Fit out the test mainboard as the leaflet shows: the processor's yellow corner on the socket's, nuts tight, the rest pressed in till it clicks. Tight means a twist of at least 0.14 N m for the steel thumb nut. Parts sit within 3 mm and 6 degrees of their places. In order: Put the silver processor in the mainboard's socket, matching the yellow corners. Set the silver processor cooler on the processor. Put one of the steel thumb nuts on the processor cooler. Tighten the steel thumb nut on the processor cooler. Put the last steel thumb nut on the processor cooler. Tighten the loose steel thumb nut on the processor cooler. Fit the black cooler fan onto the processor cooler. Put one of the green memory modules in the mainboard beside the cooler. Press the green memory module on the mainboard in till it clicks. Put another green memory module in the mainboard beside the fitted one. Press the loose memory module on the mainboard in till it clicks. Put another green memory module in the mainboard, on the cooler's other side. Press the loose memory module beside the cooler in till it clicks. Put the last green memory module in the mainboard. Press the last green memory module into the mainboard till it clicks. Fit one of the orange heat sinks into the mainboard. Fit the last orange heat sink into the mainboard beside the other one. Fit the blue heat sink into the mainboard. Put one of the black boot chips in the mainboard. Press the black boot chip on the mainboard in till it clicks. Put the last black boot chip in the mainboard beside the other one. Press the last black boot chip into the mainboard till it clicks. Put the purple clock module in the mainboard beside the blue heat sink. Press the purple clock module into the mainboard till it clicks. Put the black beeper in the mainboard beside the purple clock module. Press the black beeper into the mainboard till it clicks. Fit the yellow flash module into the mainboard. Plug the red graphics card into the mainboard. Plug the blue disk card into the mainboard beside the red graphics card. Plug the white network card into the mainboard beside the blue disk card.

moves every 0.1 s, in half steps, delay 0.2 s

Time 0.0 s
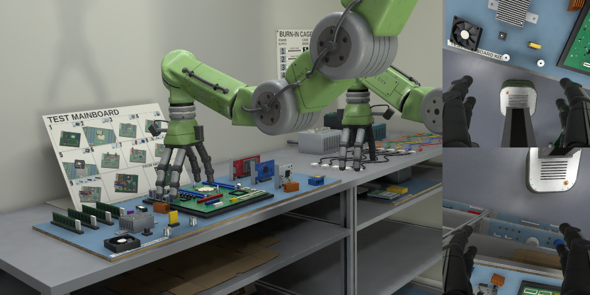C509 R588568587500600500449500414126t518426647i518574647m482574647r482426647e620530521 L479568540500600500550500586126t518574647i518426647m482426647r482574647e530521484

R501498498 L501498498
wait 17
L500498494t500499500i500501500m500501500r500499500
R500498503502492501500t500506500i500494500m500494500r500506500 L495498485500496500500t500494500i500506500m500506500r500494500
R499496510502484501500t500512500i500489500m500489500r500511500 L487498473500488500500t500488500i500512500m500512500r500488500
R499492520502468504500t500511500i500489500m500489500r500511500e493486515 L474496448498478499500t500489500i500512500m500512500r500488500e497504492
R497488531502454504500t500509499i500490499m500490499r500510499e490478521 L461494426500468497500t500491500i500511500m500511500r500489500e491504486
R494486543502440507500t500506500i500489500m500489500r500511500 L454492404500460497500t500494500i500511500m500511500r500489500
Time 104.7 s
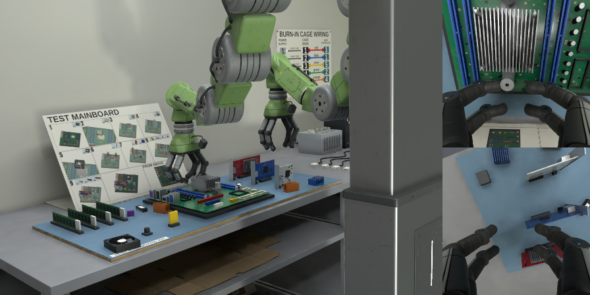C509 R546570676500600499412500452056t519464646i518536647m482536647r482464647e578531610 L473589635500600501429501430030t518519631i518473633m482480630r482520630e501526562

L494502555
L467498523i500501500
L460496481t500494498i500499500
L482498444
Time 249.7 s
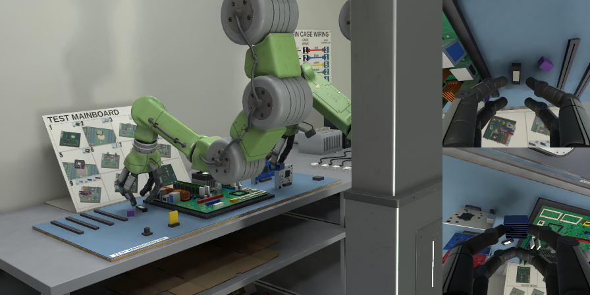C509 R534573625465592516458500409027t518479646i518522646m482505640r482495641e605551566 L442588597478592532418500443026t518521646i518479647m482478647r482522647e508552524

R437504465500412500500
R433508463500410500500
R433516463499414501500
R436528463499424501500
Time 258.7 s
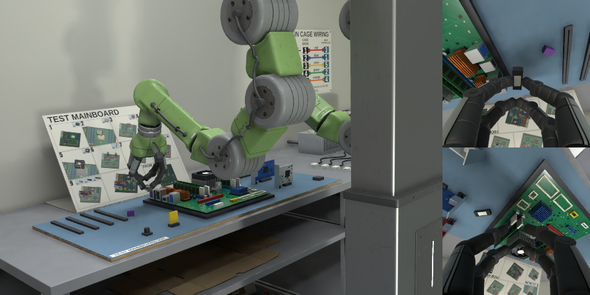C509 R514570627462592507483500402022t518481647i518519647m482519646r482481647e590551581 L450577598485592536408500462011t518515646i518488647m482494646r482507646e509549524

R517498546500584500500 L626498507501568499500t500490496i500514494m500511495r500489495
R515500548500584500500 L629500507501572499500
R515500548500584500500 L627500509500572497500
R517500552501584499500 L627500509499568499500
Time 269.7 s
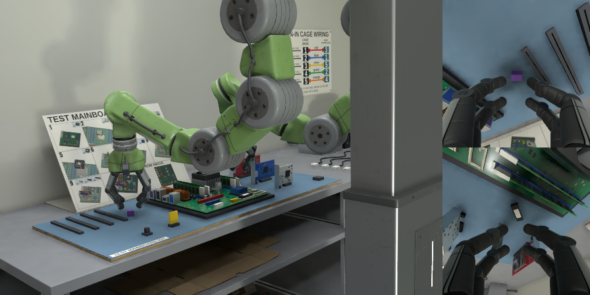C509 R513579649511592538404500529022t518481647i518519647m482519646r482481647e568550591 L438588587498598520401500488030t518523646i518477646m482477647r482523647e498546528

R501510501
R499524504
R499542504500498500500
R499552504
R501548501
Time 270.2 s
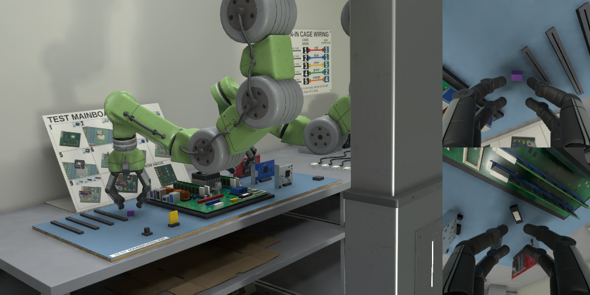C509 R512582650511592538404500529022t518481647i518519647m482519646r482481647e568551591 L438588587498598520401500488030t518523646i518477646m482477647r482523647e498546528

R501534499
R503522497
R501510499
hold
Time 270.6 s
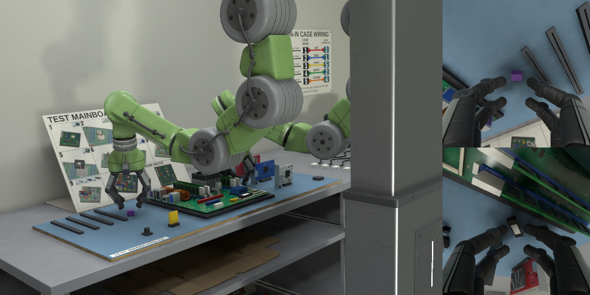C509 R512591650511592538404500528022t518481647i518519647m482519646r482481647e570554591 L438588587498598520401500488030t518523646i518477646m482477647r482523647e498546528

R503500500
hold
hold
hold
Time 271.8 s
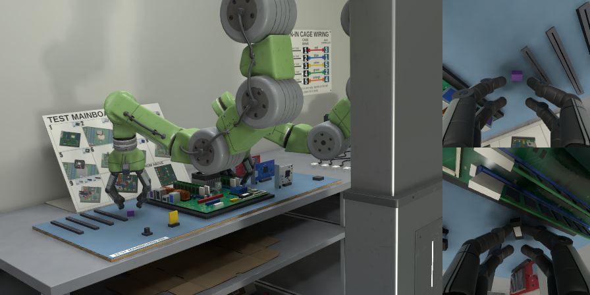C509 R512592650511592538404500528012t518488647i518516647m482514647r482489647e570554590 L438588587498598520401500488030t518523646i518477646m482477647r482523647e498546528

Rm500494499
Rm500495500
Rm500495500
Rt500505498i500494498m500495498r500505498
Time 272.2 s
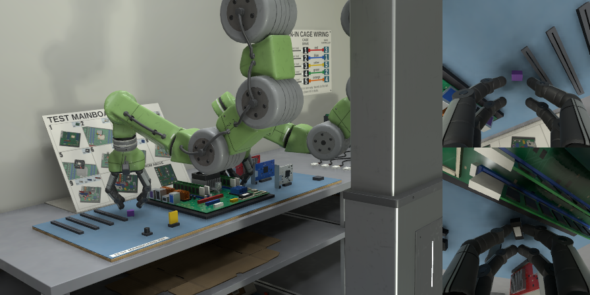C509 R512592650511592538404500528013t518487647i518516647m482509647r482494647e570554590 L438588587498598520401500488030t518523646i518477646m482477647r482523647e498546528

Rt500509497i500488496m500491495r500510495
Rt500511496i500484494m500488493r500514493
hold
Rm500488494
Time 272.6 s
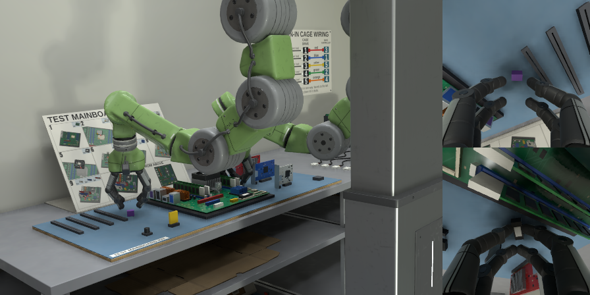C509 R512592650511592538404500528011t518489646i518516647m482507646r482495646e570554590 L438588587498598520401500488030t518523646i518477646m482477647r482523647e498546528

hold
R503496500
R503488500
R501470499t500506497i500487495m500491496r500510496
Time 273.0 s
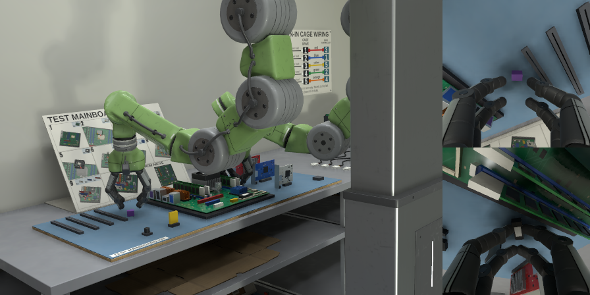C509 R512592650511592538404500528010t518490646i518516647m482507646r482496646e570554590 L438588587498598520401500488030t518523646i518477646m482477647r482523647e498546528

R501452499t500504498i500492497m500495498r500506498
R504444487500480500500
R511450471500454500500i500491497m500494497r500507497
R517468456500432500500t500506497i500490496m500492496r500508496
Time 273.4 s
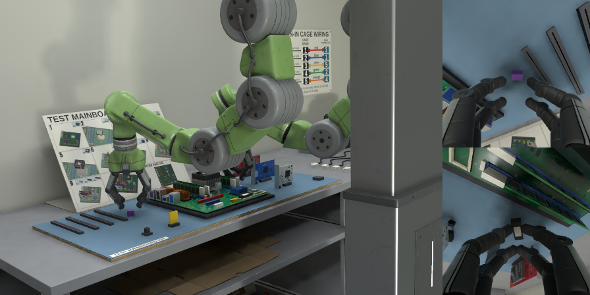C509 R512585650510592538404500527011t518488647i518515647m482507646r482495646e569553591 L438588587498598520401500488030t518523646i518477646m482477647r482523647e498546528

R520486447500420500500t500507498i500488496m500491496r500510496
R520496444500414500500t500508497i500487495m500489495r500511495
R517500447500412500500t500509497i500486495m500488495r500512495
R517502450500412500500t500510496i500486494m500487494r500513494
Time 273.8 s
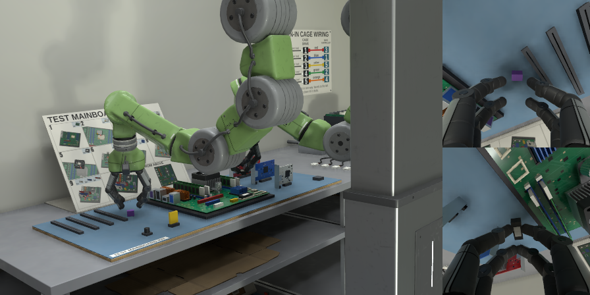C509 R515579641491592538403500478010t518488647i518515647m482507646r482496646e580554585 L438588587498598520401500488030t518523646i518477646m482477647r482523647e498546528

R516502454500412500500
R517500456500412500500
R516498457500412500500
R515498456500412500500
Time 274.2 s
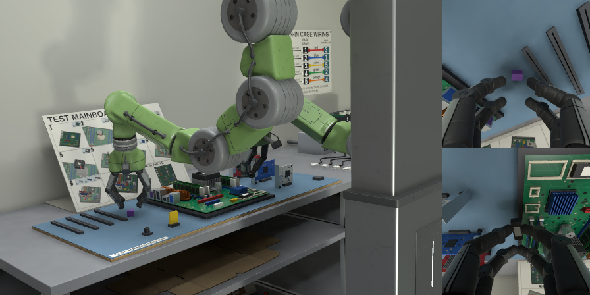C509 R517580630470592525435500424010t518489647i518515647m482507646r482496646e593556578 L438588587498598520401500488030t518523646i518477646m482477647r482523647e498546528

R516498454500410500500
R516500452500410500500
R515500450500410500500
R515504450500418500500
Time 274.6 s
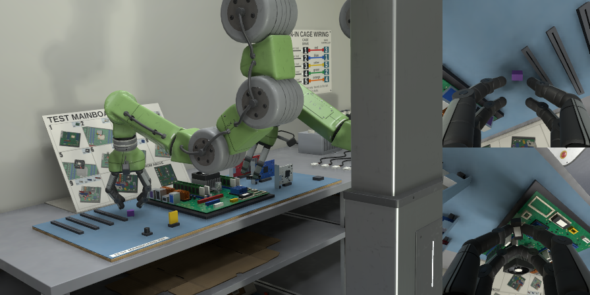C509 R520579620461592503493500400010t518489647i518515646m482507646r482496646e598554574 L438588587498598520401500488030t518523646i518477646m482477647r482523647e498546528

R513510452500426500500
R511520463500440500500
R505524477500458500500
R504522490500476500500
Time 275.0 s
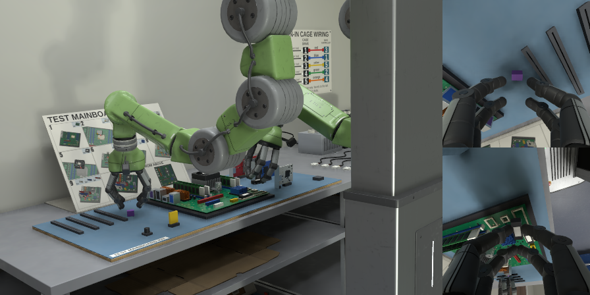C509 R523581610465592482547500412010t518489647i518515646m482507646r482496646e598552574 L438588587498598520401500488030t518523646i518477646m482477647r482523647e498546528

R503514497t500508497i500489496m500490496r500509496
R501506499500496500500t500505498i500493498m500494498r500505498
R501502499m500495498
R501500499500500500500
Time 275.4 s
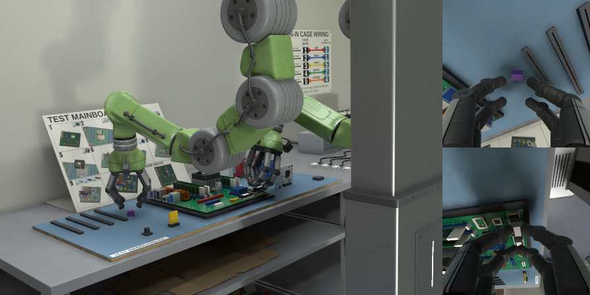C509 R523585608469592476560500420010t518489647i518515647m482508646r482496646e597552574 L438588587498598520401500488030t518523646i518477646m482477647r482523647e498546528

Rt500504498
hold
R500500503
R497500506499498499500
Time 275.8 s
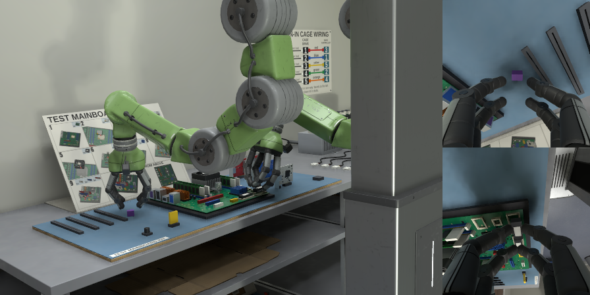C509 R523585608469592476561500421011t518488647i518515647m482508647r482496647e597552574 L438588587498598520401500488030t518523646i518477646m482477647r482523647e498546528

R496502504
hold
R501504499501500499500
R504506498
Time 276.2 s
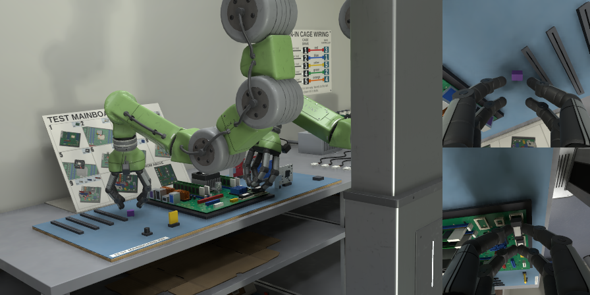C509 R522586609470592475561499421011t518488647i518515647m482508647r482496647e596552575 L438588587498598520401500488030t518523646i518477646m482477647r482523647e498546528

R504508498
R501506499
Rt500505498i500492497m500493497r500506497
Rm500494497r500505497
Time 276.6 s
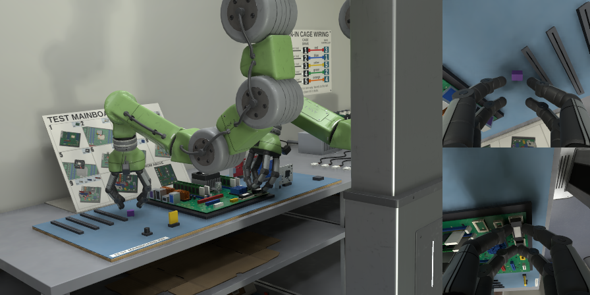C509 R523587609470592476561499421011t518488647i518515647m482508647r482496647e596552575 L438588587498598520401500488030t518523646i518477646m482477647r482523647e498546528

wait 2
Rt500503499i500495498m500496499r500504499
Rt500501500i500499500m500499500r500501500
Rt500499500i500501500m500501500r500499500
Rt500498500i500501500m500501500r500499500
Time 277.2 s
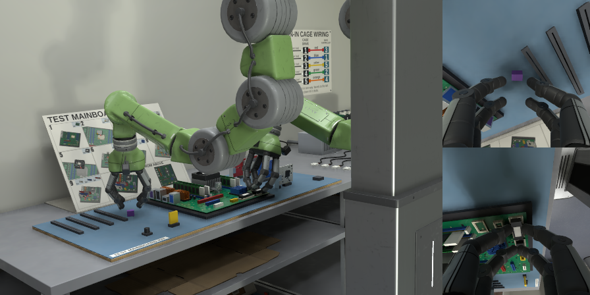C509 R522587609470592476561499421011t518488647i518515647m482508646r482495646e596552575 L438588587498598520401500488030t518523646i518477646m482477647r482523647e498546528

Rt500498500i500502500m500502500r500498500
Rt500497500i500502500m500503500r500497500
Rt500494500i500506500m500509500r500491500
Rt500493500i500504500r500489500
Rt500493500i500501499
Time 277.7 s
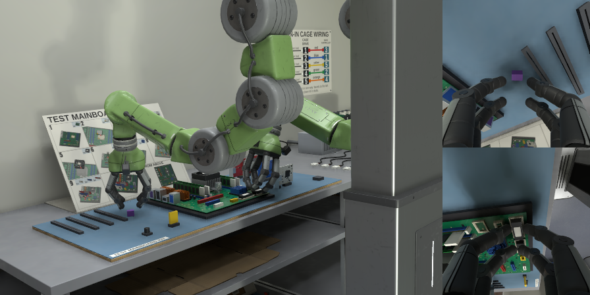C509 R522587609470592476561499421016t518486647i518518647m482510647r482493647e596552575 L438588587498598520401500488030t518523646i518477646m482477647r482523647e498546528

Rt500493500i500498499
Rt501493501
Rt501493502i500498500r500499500
Rt501493502
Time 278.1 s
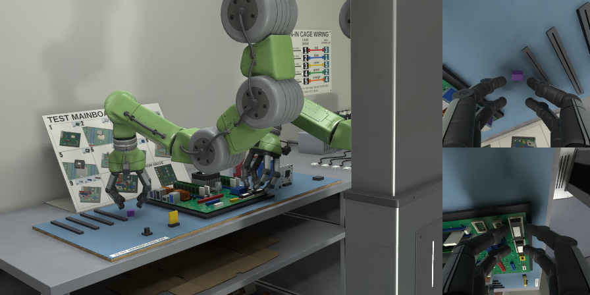C509 R523587608470592476561499421021t518482645i518520646m482518647r482482647e596552575 L438588587498598520401500488030t518523646i518477646m482477647r482523647e498546528

Rt500492503
R501500501
R501498501t500492503
R501496501t500492503
R500492500t500492503
R501492499501498499500t500492503
R504494496506496494500t500501500
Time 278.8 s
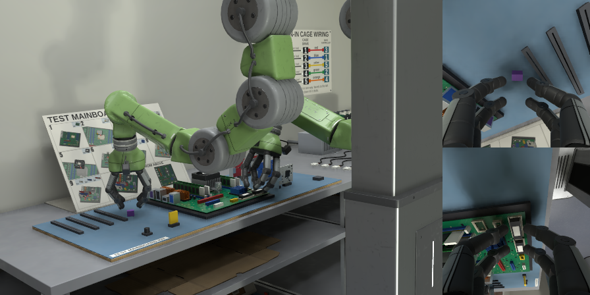C509 R523587608471592476561499421021t519481646i518518647m482518647r482482647e596552575 L438588587498598520401500488030t518523646i518477646m482477647r482523647e498546528

R508496494511494488500t500506499
R511498491514494483500t500507498
R510498490517492480500
R510498490521490478500
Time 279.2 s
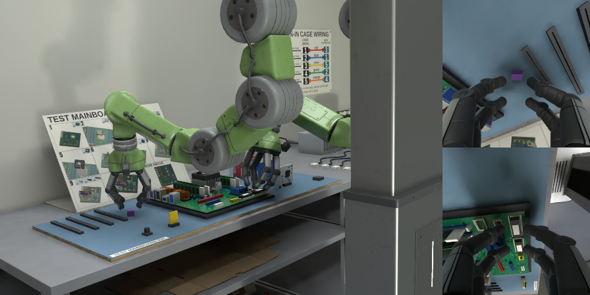C509 R523586608475594479563499422025t519477648i518518647m482518647r482482647e596551575 L438588587498598520401500488030t518523646i518477646m482477647r482523647e498546528

R510498490521490478500
R511500491518492481500
R510500493514494486500
R507500493510496490500
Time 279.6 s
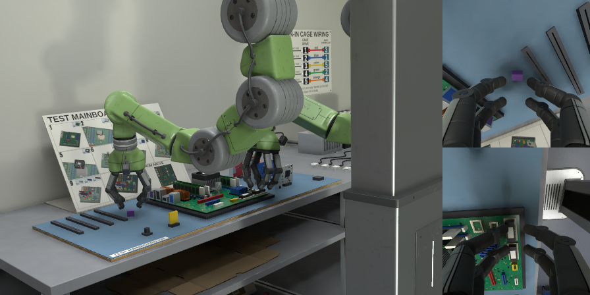C509 R526586607490599491567500426021t519481647i518518647m482518647r482482647e595548577 L438588587498598520401500488030t518523646i518477646m482477647r482523647e498546528

R506500494507498493500
R503500497504498496500
R503500500
hold
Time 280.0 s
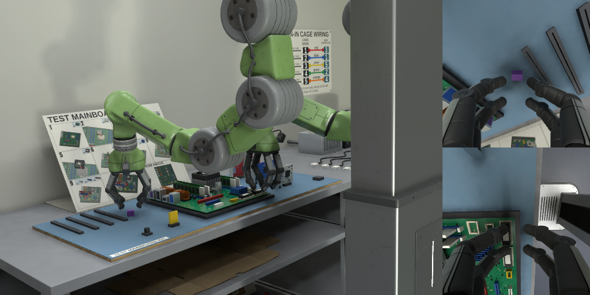C509 R527586606499600499570500428021t519481647i518518647m482518647r482482647e595546577 L438588587498598520401500488030t518523646i518477646m482477647r482523647e498546528

R501500499
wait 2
R503508500
R503516500
R503518500
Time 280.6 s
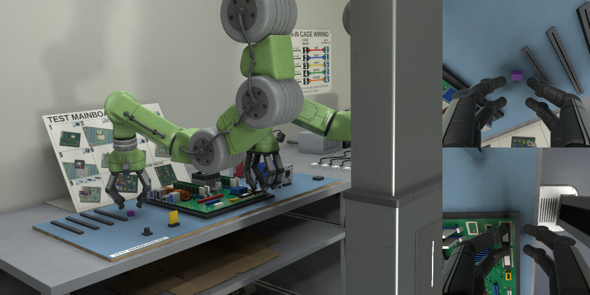C509 R527586606500600499570500429021t519481647i518518647m482518647r482482647e595546577 L438588587498598520401500488030t518523646i518477646m482477647r482523647e498546528

R504520498
R504524498r500497501
R504526498
Rt500496503r500495503
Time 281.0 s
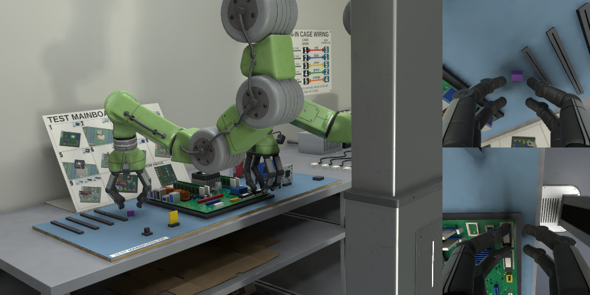C509 R527587606499600500570501429019t518483645i518518647m482518647r482484645e595547577 L438588587498598520401500488030t518523646i518477646m482477647r482523647e498546528

Rt500495503r500493503
Rt500494504r500492504
Rt500493504r500491504
R507522496496500496500t500492504r500490504
R507512496t500492504r500490504 L500506503
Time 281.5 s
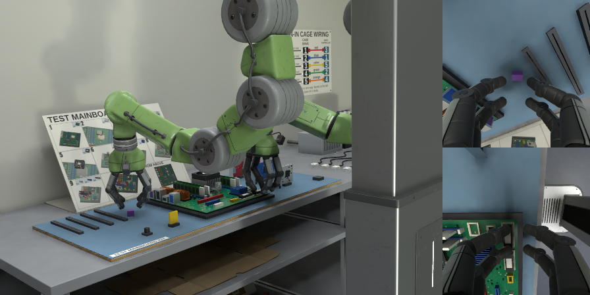C509 R527588607498600502570502429017t519485645i518518647m482518647r482486644e595547577 L439588587498598520401500488030t518523646i518477646m482477647r482523647e498546528

R506502494t500492504r500489504 L499514504499498501500
R503496497t500492503r500490504 L499518504
R501492499 L500514503500498500500
R503486500 L503510500
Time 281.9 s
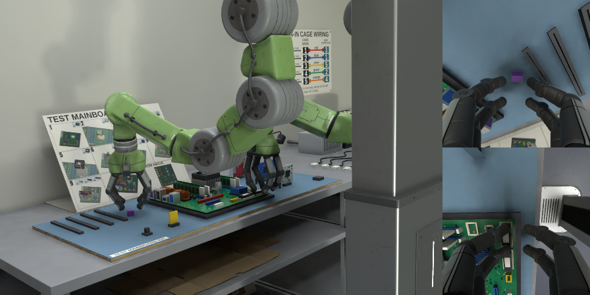C509 R527587606499600501570501429021t519482647i518518647m482518647r482482647e596547577 L438590587497598520401500487030t518523646i518477646m482477647r482523647e498547528

R504482498t500503499r500500499
R503480497t500505498r500505498e500480500 L503500497e501502499
R503484497t500505498r500506497e500480500
R501490499r500505498
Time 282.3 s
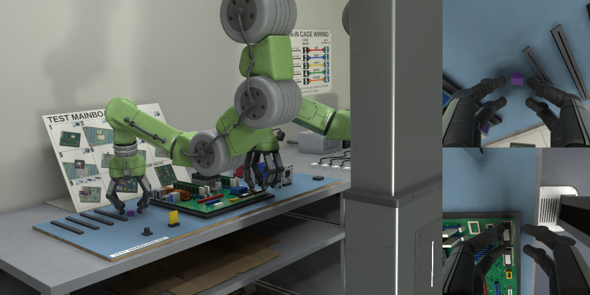C509 R527585606500600500570500429026t519476649i518518647m482518647r482475649e595545577 L438592588497598520401500487030t518523646i518477646m482477647r482523647e499547528

hold
L501500499
Rt500501500
hold
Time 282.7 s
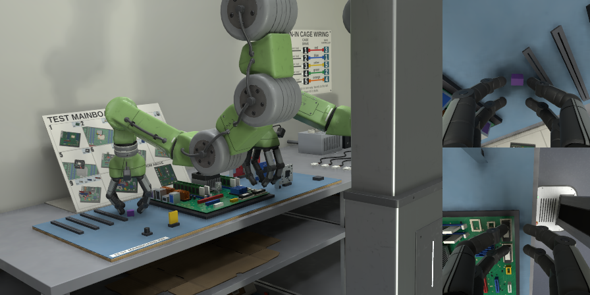C509 R528583606500600500570500429021t519481647i518518647m482518647r482481647e595542577 L438592588497598520401500487030t518523646i518477646m482477647r482523647e499547528

hold
Rt500499500i500501500m500501500r500499500 Lt500496500i500504500m500506500r500495500
hold
Lt500496501m500506500r500495500
Lt500496501i500504501m500506500r500495500
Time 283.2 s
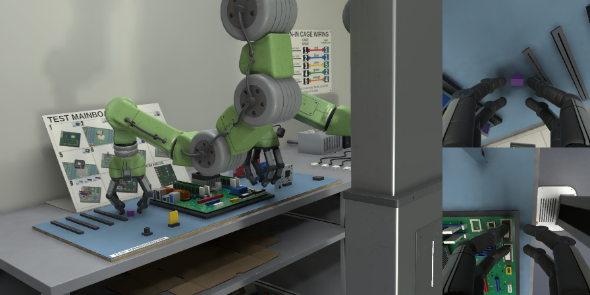C509 R528582606500600500570500429021t519481647i518518647m482518647r482481647e595542577 L438592588497598520401500487029t518522646i518478646m482478647r482522647e499547528

Lt500495500i500504500m500506500r500495500
Lt500494500i500505500m500506500r500495500
Lt500494500i500506500m500505500r500495500
Lt500499499i500502499m500502499r500499499
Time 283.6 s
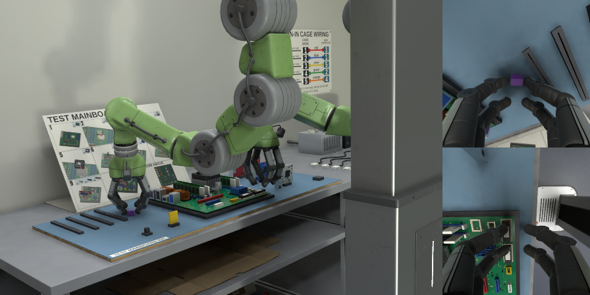C509 R527583606500600500570500429023t519480647i518519647m482519647r482480647e595542577 L438592588497598520401500487018t518516647i518482647m482486647r482516647e499547528

Lt500494497i500509496m500508496r500493497
Lt500489495i500516493m500514493r500486494
Lt500485493i500520491m500517491r500483492
Lt500486494
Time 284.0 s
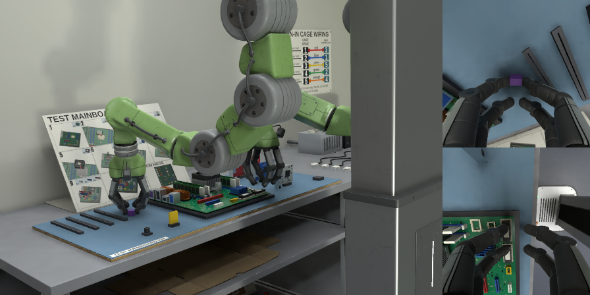C509 R527583606500600500570500429023t519480647i518519647m482519647r482480647e595542577 L438592588497598520401500487015t518515647i518484647m482491646r482511646e499547528

R501492499 Lt500486494i500520492m500513494r500487494
R503478500 Li500521491
R506462514 L501494499
R512446534 L501488499500502500500
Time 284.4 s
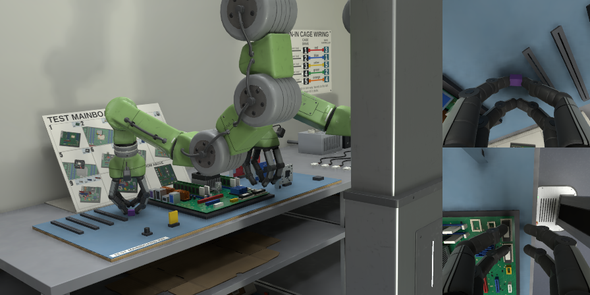C509 R527582606500600500570500429023t519480647i518519647m482519647r482480647e595542577 L438592588497598520401500487013t518513646i518485646m482496643r482507644e499547528

R523442563 L503474500500508500500
R532454594 L507456501500516500500
R539472615 L523436508499532499500
R541486622 L544422517499550499500
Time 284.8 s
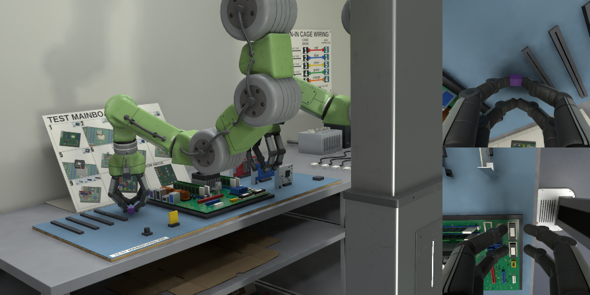C509 R530572613500600499570500429023t519480647i518519647m482519647r482480647e593535578 L438590588498598520401500489012t518513646i518485646m482496644r482507644e498546528

R542494624e466496545 L571424530500566497500e499478510
R544498625 L594442538498580496500
R542498624 L606466543498588496500
R541498625 L607482542497590494500
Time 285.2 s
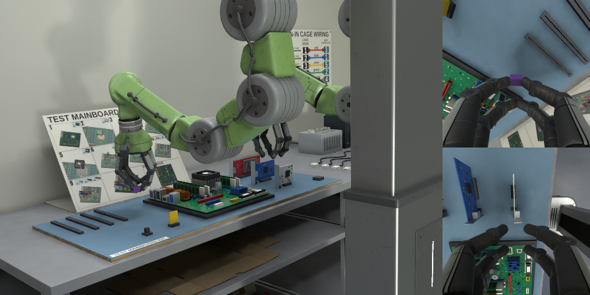C509 R537569637500600498570499429023t519480647i518519647m482519647r482480647e587531584 L447575591505598519402500521012t518513646i518485646m482496644r482507644e498541531

R539500618 L604494539496590496500
R536498607 L601498539497590497500
R527498584 L600498540497590497500
R518500556 L600500538497590497500
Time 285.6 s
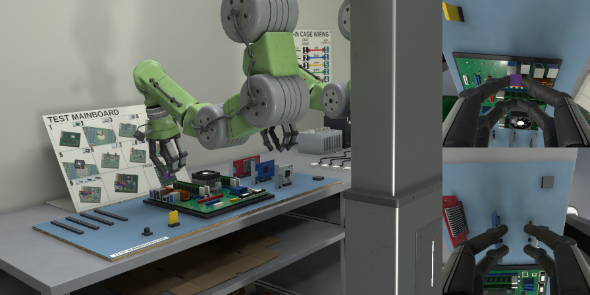C509 R546569662500600498570499429023t519480647i518519647m482519647r482480647e581529599 L468571599517598510433503574012t518513646i518485646m482496644r482507644e502534535

R511504532 L600500538497590497500
R504506510 L603500538499588499500
R500506500 L608504540499588499500
R500502497503500500500 L615514541499588499500
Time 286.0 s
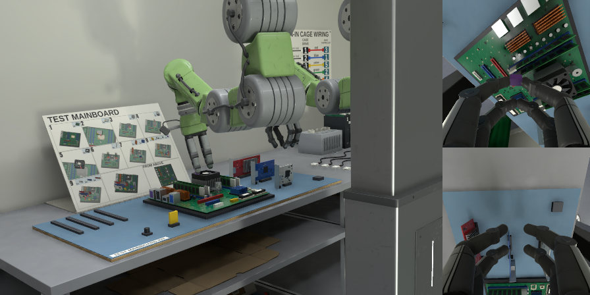C509 R550569676500600498570499429023t519480647i518519647m482519647r482480647e580527609 L489571608520598495492507599012t518513646i518485646m482496644r482507644e507526541

L607528539499578499500
L588546532500564500500
L560554521500546500500
L531550511501530501500
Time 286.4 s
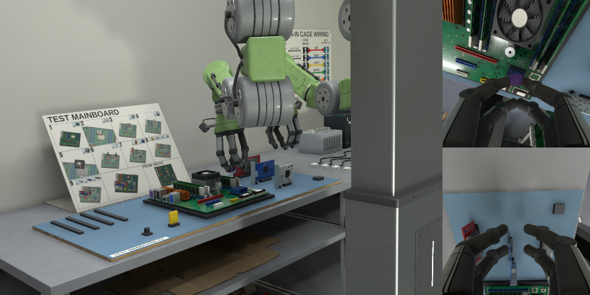C509 R550570676500600500570500429023t519480647i518519647m482519647r482480647e580528608 L511574616513598482551509586012t518513646i518485646m482496644r482507644e515521551

L510536501503516500500
L500522497
L498510496
hold
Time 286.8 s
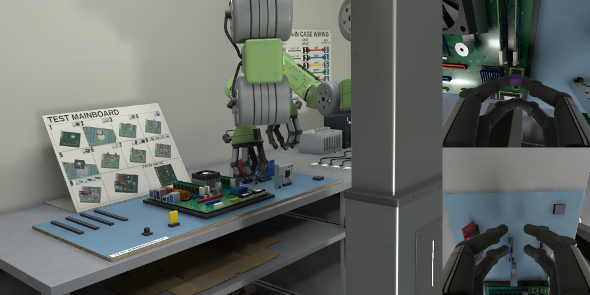C509 R550570677500600500570500429023t519480647i518519647m482519647r482480647e580528608 L520584619507597479571510570012t518513646i518485646m482496644r482507644e519525555

Le499472504
hold
Le499478504
L500500497
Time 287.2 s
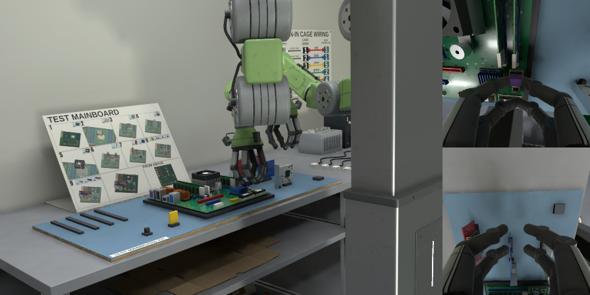C509 R550570676500600500570500429023t519480647i518519647m482519647r482480647e580528608 L520586619507598479571509570012t518513646i518485646m482496644r482507644e519526555

hold
hold
R498498496
hold
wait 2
